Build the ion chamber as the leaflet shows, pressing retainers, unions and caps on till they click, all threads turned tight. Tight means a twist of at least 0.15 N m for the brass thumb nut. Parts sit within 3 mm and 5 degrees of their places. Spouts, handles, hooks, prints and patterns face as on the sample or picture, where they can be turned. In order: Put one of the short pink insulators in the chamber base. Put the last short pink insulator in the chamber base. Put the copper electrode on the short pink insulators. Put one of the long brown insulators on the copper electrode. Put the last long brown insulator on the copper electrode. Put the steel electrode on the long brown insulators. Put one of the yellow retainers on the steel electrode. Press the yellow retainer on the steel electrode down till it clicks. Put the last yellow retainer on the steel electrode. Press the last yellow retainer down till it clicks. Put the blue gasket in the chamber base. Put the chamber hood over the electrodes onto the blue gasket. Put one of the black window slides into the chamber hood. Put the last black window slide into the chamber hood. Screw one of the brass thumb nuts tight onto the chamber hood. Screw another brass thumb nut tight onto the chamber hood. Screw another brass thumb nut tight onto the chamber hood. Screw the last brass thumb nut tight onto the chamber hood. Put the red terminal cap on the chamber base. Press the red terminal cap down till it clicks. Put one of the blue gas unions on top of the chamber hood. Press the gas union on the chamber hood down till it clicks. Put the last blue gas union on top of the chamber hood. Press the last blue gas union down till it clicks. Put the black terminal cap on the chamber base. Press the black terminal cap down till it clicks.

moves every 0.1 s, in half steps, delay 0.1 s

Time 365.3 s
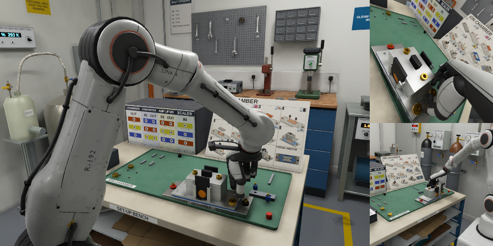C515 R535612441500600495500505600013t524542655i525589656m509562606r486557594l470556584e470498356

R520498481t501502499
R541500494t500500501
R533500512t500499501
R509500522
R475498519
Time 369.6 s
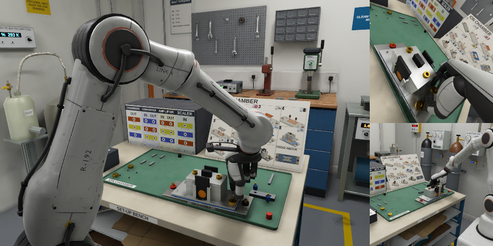C515 R536612438501600495500505600010t524544654i525590656m509562606r486557594l470556584e468497355

R536500509
R511500521
R475498519
R457498505
R462498487
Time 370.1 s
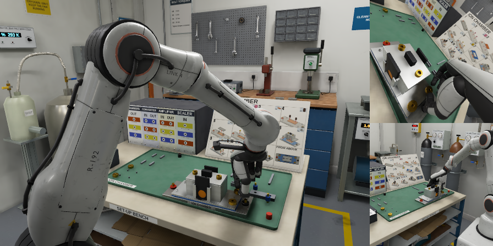C515 R539612441501600494500506600014t522541655i525589656m509562606r486557594l470556584e472499357

R486500476
R519498479
R543498493
R535500511
R511500521
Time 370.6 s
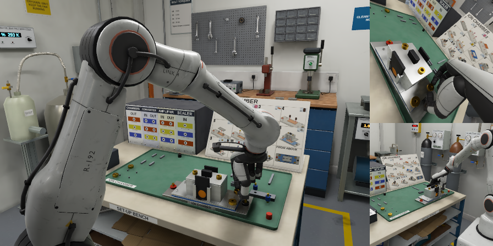C515 R541612438501600494500506600011t524544654i525590657m509562606r486557594l470556584e471498355

R477498518
R457496505
R460498488
R486500476
R521500478
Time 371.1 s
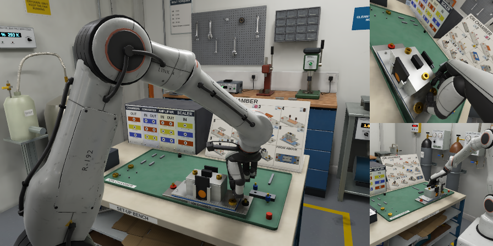C515 R536612439501600494500506600011t524544655i525589656m509562606r486557594l470556584e469497355

R540498492
R524498505
R495500509
R483500507
hold
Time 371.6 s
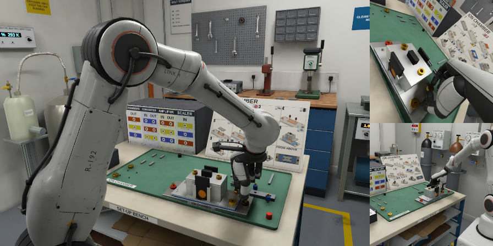C515 R539612439500600494500506600010t524544654i525589656m509562606r486557594l470556584e471498356

hold
hold
R508498508
R508498514
R485498511t499500500
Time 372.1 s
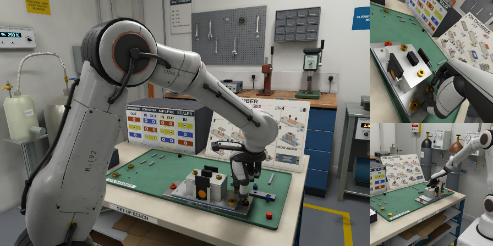C515 R540612440501600494501506600012t525542655i525589656m509562606r486557594l470556584e471498356

R460498503t500503499
R465500489t501505499
R486500478
R522498480501500502500
R539498490501498502500t500499500
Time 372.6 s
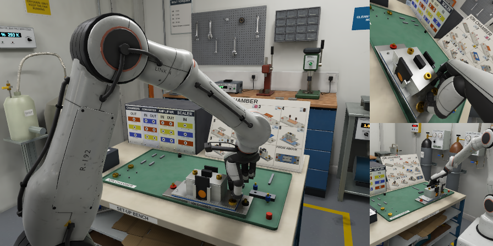C515 R535612438501600495500505600010t524545654i525589656m509562606r486557594l470556584e468497354

R521500504500486500500t500499500
R491500510500476500500
R484500509500470500500
R493500503500470500500
R498502501500470500500
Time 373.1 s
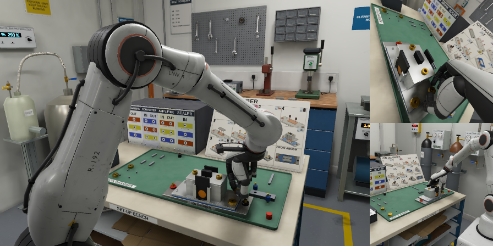C515 R538612440502600495482505598011t524543655i525589656m509562606r486557594l470556584e473499357

R500504500500472500500
R500504500501482502500t500501500
R499502498499494503500
hold
R498500501500500500500
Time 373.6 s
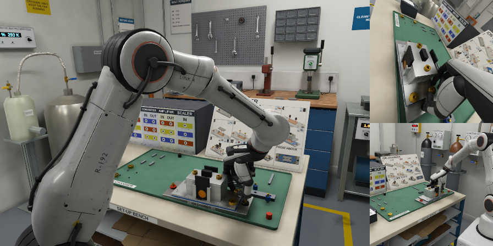C515 R538613440502600495466506594011t525543655i525589656m509562606r486557594l470556584e477502360

hold
Rt499502500i499500501
R497498499
R499494498
R499490498
R503492501
R505496502
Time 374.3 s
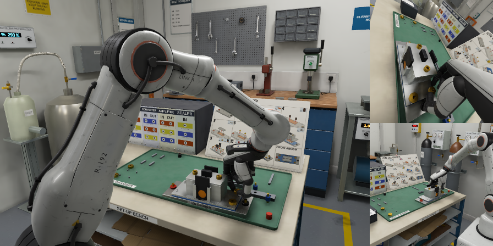C515 R538612440502600495466505594011t524544655i525589657m509562605r486557594l470556584e477502360

R505504502
R503508501t499502499
hold
R497504499
Ri500500499
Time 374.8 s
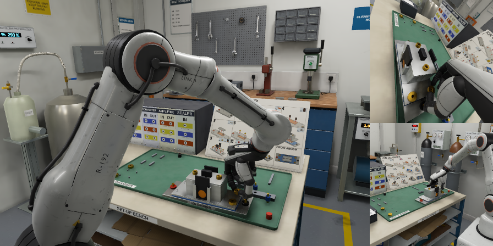C515 R539613440502600495466505594011t524543655i525589657m509562605r486557594l470556584e478502360

Rt500501500i501494500
Rt501500500i501495500
Ri500495500
Ri500498500
Rt501507498i501495498m500500498r500500498l501500499
Rt501513495i502490495m500499495r500500496l501500496
